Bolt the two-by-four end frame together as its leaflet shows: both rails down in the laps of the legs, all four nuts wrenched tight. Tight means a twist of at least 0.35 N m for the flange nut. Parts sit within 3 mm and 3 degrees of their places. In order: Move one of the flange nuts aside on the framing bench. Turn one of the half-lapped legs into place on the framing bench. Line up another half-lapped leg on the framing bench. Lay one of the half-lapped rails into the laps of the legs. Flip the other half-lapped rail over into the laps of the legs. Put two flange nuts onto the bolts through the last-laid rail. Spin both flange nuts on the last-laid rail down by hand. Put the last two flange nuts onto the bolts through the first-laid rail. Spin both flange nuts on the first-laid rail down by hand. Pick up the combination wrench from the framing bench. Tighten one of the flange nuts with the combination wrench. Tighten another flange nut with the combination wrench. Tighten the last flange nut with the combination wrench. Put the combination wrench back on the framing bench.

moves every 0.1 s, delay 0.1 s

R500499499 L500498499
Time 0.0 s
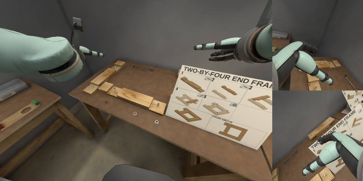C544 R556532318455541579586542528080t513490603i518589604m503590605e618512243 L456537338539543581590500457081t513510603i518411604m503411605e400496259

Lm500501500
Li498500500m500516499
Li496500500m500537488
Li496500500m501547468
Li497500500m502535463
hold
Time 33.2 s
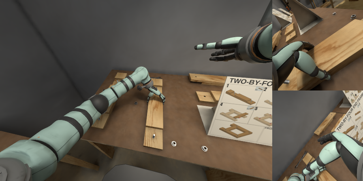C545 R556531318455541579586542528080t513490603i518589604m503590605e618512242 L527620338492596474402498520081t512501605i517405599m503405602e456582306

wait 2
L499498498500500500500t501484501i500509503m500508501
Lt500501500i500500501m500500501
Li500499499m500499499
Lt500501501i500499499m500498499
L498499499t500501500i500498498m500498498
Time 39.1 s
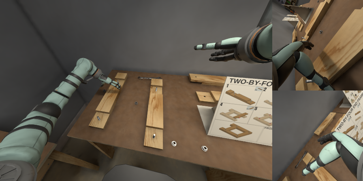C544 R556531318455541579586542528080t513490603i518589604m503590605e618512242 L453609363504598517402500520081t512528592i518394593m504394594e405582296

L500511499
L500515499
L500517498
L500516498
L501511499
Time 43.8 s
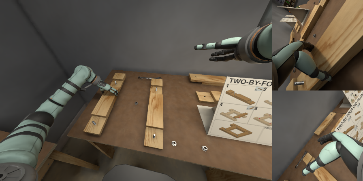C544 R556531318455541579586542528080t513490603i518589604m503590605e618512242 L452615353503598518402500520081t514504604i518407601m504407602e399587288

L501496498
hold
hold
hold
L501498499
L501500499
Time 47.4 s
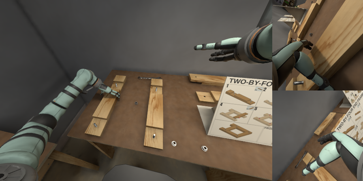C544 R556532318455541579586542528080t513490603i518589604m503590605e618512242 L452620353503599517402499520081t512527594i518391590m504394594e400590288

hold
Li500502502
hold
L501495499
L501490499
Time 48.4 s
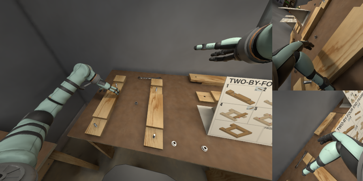C544 R556532318455541579586542528080t513490603i518589604m503590605e618512242 L452612353503598517402499520081t513526594i518395594m504394595e398585290

L501471504499486499500
L500476507498480498500
L501480508498475497500
L501483509498473496500
L501484509498472495500e497497498
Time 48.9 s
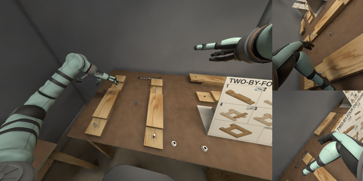C544 R556532318455541579586542528080t513490603i518589604m503590605e618512242 L452595356500599514401502487081t513526594i518395594m504394595e395577291

L500484509498471495500e497497499
L500484509497471494500
L501484509497472493500
L501484509497472493500
L500484509496472493500
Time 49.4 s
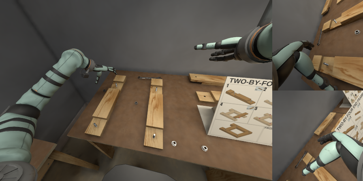C544 R556531318455541579586542528080t513490603i518589604m503590605e618512242 L452587362504600509423509437081t513527594i518395594m504394595e392573290

L500484509495472492500
L500485509495473491500
L500485509494473491500e506492508
L500484509493473490500e508492509
L500485508493474490500
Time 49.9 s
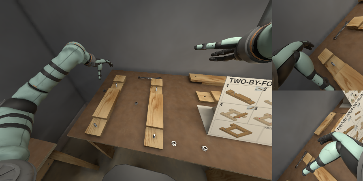C544 R556531318455541579587542528080t513490603i518589604m503590605e618512242 L452579368515599504468509406081t513527594i518395594m504394595e393567293

L500487506495478491500
L499490505496482492500
L499492503497487495500
L500494501499493497500
L501497500500497498500
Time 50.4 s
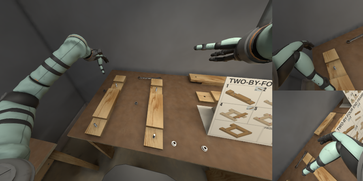C544 R556532318455541579586542528080t513490603i518589604m503590605e618512242 L453574372529596503507501400081t513527594i518395594m504394595e396563296

hold
L500498499
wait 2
R500499499
R498500499498499502500
R495502499496498504500
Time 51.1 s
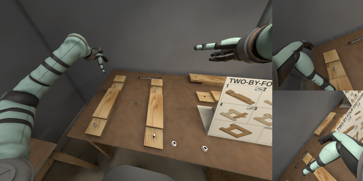C544 R556532318455541579586542528080t513490603i518589604m503590605e618512242 L453573372531595504510500401081t513527594i518395594m504394595e396562296

R493504498495497506500
R490505498494495509500e501502500
R488505498492494511500e500501500
R485504497490494514500e501503502
R481502496490493517500e501504503
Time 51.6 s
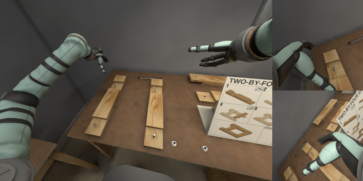C544 R550535318442542570576559528080t513490603i518589604m503590605e619513243 L453573372531595504510500401081t513527594i518395594m504394595e396562296

R478499495489493521500e501505503
R476495495488493525500e502505502
R475488495488493528500e502505502
R475479496488494532500e502506503
R476471498488495537500e502507503
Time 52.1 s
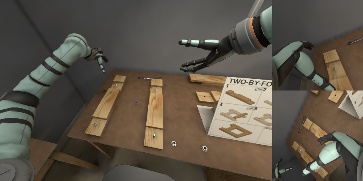C544 R536532315419522554537591518080t513490603i518589604m503590605e619515244 L453573372531595504510500401081t513527594i518395594m504394595e396563296

R480462501488497540500e503509503
R487453506488500543500e503509503
R496446512488503546500e503509503
R508440518487506548500e503509503
R523439525486509550500e502509504
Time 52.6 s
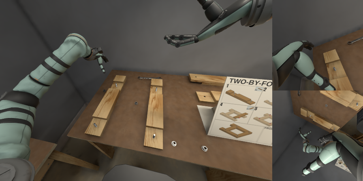C544 R528509318420473554467595499080t513490603i518589604m503590605e620518245 L453573372531595504510500401081t513527594i518395594m504394595e396562296

R537441532485513551500e503511504
R552449537483516551500e503511504
R564461540482518550500e503512504
R573474541480520549500
R575485536479520546500e502510504
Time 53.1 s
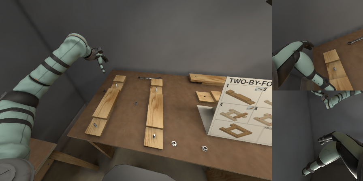C544 R557478341490447584402517500080t513490603i518589604m503590605e621521246 L453573372531595504510500401081t513527594i518395594m504394595e396562296

R566487523481520541500e500503503
R550483506483520533500e498495500
R533479490483517525500e496488498
R521486483481513520500e496487496
R517503485476510519500e496490498
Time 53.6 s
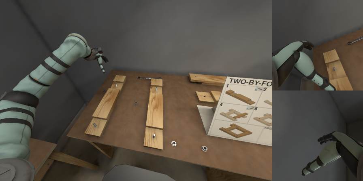C544 R588472347544490589415462537080t513490603i518589604m503590605e621520245 L453573372531595504510500401081t513527594i518395594m504394595e395562296

R518523491472507520500e497495501
R516537495470503521500e499500503
R511542495469501520500e499503505
R504541491470498518500e498502507
R498538488472496516500e499504505
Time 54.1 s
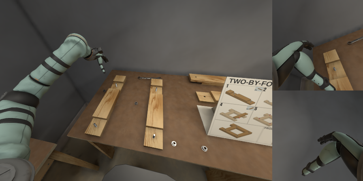C544 R595491343542553573434462565080t513490603i518589604m503590605e621519245 L453573372531595504510500401081t513527594i518395594m504394595e395562296

R495532485475495514500e499504506
R494526484478494512500e499504506
R494521485481494510500e498503507
R494516486483494508500e498503505
R494512487486494507500e498502505
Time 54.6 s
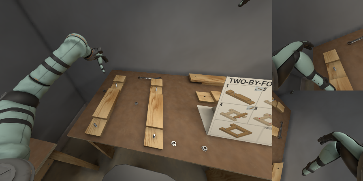C544 R592507335521585549435475571080t513490603i518589604m503590605e621521247 L453573372531595504510500401081t513527594i518395594m504394595e396562296

R495508488490495505500e499502504
R497505490493496504500
R498502493495497503500
R499501496
hold
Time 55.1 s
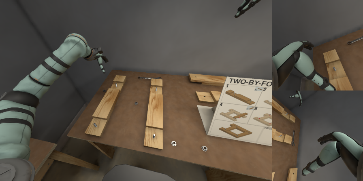C544 R589512329509594534430482569080t513490603i518589604m503590605e621522247 L453573372531595504510500401081t513527594i518395594m504394595e395562296

hold
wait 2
R499498498
R499497498
R500497498
R500498498
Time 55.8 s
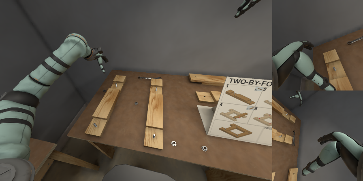C544 R589512329509594534430482569080t513490603i518589604m503590605e621521247 L453573372531595504510500401081t513527594i518395594m504394595e395562296

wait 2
R500500499 L500500499
R500506500499500500500e499510508 L500506499499500500500e500502502
R500514501e500521511 L500514499e497506503
R500521502e502528511 L500522501e495513504
R500526502e504531509 L501526501e495517504
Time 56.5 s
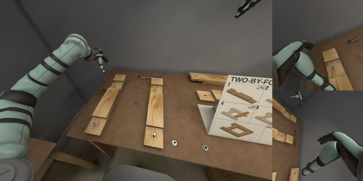C545 R589513328509594533430482569080t513490603i518589604m503590605e621523248 L452574371531595503510499401081t513527594i518395594m504394595e394561295

R501525500e504530507 L500524500500500500500e495517503
R500521498e503527507 L499520498e496516504
R499519497e502525508 L500518497500500500500e496516504
R500518497e502526509 L500519498e497517505
R500518497e502525509 L500518499e497517504
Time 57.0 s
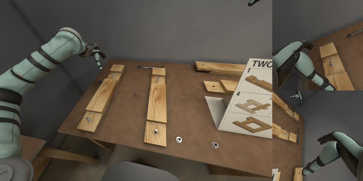C549 R587511321509594533430483569080t513490603i518589604m503590605e622523243 L451573363530595503511499401081t513527594i518395594m504394595e389554287

R499516497e502523508 L499515498e496514503
R499509496e500519509 L499509497e496510503
R499501495e499513507 L499500497501500500500
hold
R500497496
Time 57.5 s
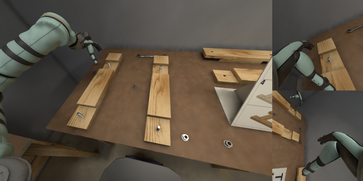C552 R586505313509594533430483569080t513490603i518589604m503590605e621520240 L448567354530595503511499401081t513527594i518395594m504394595e385546280

R500499497
hold
R500501501500500500500
B502496498
L500499499 B505488493
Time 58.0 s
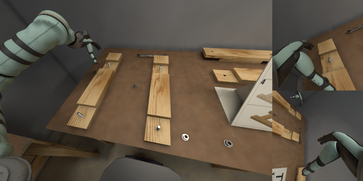C552 R585504312509594533430482569080t513490603i518589604m503590605e621520239 L448565354530595503511500401081t513527594i518395594m504394595e385546280

B509478488
R507501499 B513469482
B516460477
B519453473
B521447470
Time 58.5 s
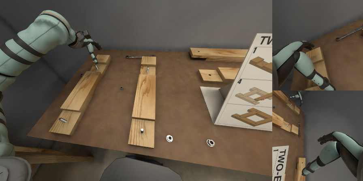C552 R586504312509594533430482569080t513490603i518589604m503590605e622520239 L449565354531595503511500401081t513527594i518395594m504394595e386546281

B522443468
B523440467
B524439465
B523440466
B522442468
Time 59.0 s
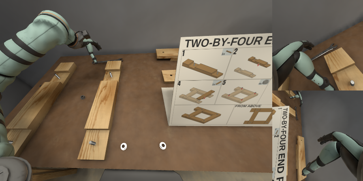C552 R585504312509594533430482569080t513490603i518589604m503590605e626519238 L448565354531595503511500401081t513527594i518395594m504394595e390546282

B521446469
B519452472
B516460477
B513468482
B509477487
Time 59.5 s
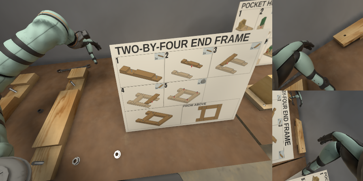C552 R585504312508594533430482569080t513490603i518589604m503590605e620519239 L448565354530595503511500401081t513527594i518395594m504394595e383545280

B505487493
hold
hold
hold
hold
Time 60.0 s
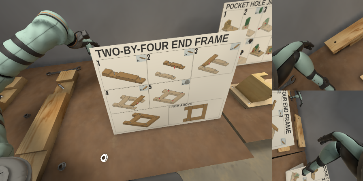C552 R585504312509594533430482569080t513490603i518589604m503590605e621519239 L448565354530595503511500401081t513527594i518395594m504394595e384546280

hold
hold
hold
hold
hold
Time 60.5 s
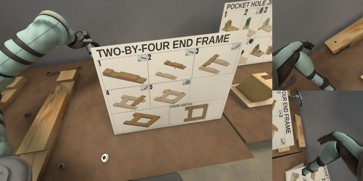C552 R585504312509594533430482569080t513490603i518589604m503590605e621520239 L448565354530595503511500401081t513527594i518395594m504394595e384546280

hold
L505497501502500502500t500501499i500499499m500499500
L511495503505499504500
L520492507509498507500
L529490511513498509500
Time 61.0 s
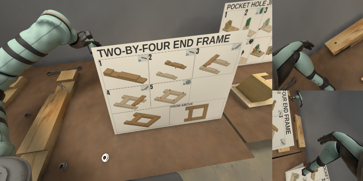C552 R585504312509594533430482569080t513490603i518589604m503590605e621520239 L451565355528596507512504401081t513527593i518394593m504394595e386546282

L539489515515498510500
L545490518516497510500
L547493520514498506500
L548496520509499503500
L546501521504500499500
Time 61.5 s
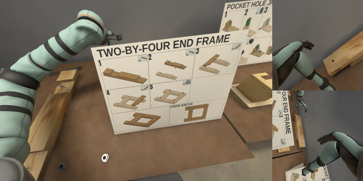C552 R585504312509594533430482569080t513490603i518589604m503590605e621519239 L471560365511594532513531406081t513527593i518394593m504393595e405549297

L545505522499501495500
L544509522493502493500
L543512523489502491500
L539517522486502490500
L533520519485503490500
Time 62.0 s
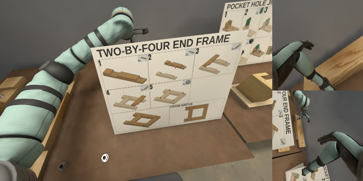C552 R585504312509594533430482569080t513490603i518589604m503590605e621519239 L497564378519595524514522403081t513527593i518394593m504393595e431551306

L525520514488503492500
L516518509492501494500
L508513504496500496500
L502509501
L499504499500500499500
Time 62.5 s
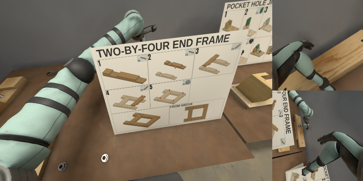C552 R585504312509594533430482569080t513490603i518589604m503590605e621519239 L510575385531595504512500401081t513527593i518394593m504393595e449551306

hold
hold
hold
hold
L497498499
hold
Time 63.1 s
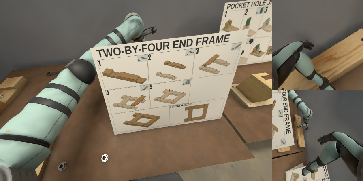C552 R585504312509594533430482569080t513490603i518589604m503590605e621519239 L511576385532595504512500401081t513527593i518394593m504393595e449552306

L498499498
hold
hold
hold
L498501498
L498505498
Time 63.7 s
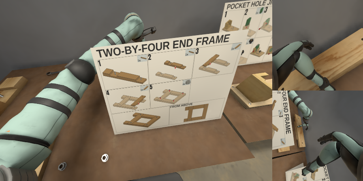C552 R585504312509594533430482569080t513490603i518589604m503590605e621519239 L510576385532595504512500401081t513527593i518394593m504393595e449552306

L499512499
L499517499
L499517498
L499515498
L499511498
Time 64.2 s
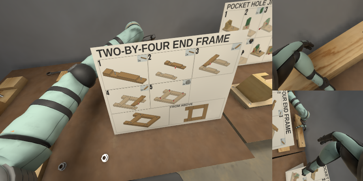C552 R585504312509594533430482569080t513490603i518589604m503590605e621519239 L510584385532595504512500401081t513527593i518394593m504393595e448556306

L499506498
hold
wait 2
Lt500495504i500505504m500506504
hold
Li500505504m500506504
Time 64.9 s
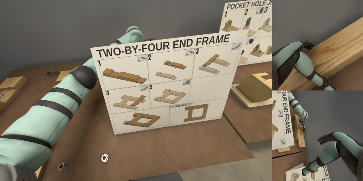C552 R585504312509594533430482569080t513490603i518589604m503590605e621519239 L510588385532595504512500401081t513527594i518395594m504395595e448558305

Li500506503m500505503
Li500506504m500505504
Lt500498501i500505503m500505503
Lt500497501i500498499m500505503
Lt500495503m500506503
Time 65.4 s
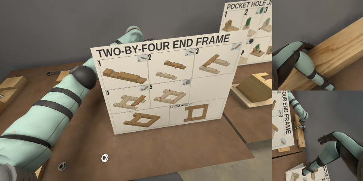C552 R585504312509594533430482569080t513490603i518589604m503590605e621519239 L510587385532595504512500401081t513521598i518402599m504404602e448558305

Lm500501500
Lt500496502m500500499
hold
Lt500497502
hold
Lt500497501
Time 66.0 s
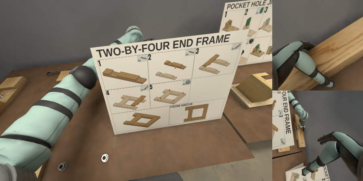C552 R585504312509594533430482569080t513490603i518589604m503590605e621519239 L510588385532595504512500401081t513515601i518400598m504404602e448558305

Lt500492503
hold
Lt500495502
Lt500501499i500501500
Lt500488502i500509503m500505501
